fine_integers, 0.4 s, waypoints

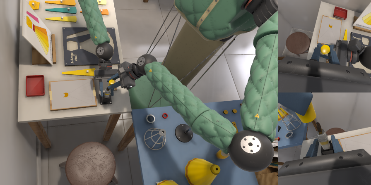R 618 2 77, 43 77 -47, 88 -48 0, 40. L 613 4 188, 56 -31 -77, -48 -88 0, 24. Camera 986 332 1171, -41 -20 -89, -76 61 22
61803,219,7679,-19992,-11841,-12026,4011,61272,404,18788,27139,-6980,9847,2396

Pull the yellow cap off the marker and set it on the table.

61590,-120,10032,-20548,-12127,-11409,4012,56644,3815,16251,27181,-7023,9863,0
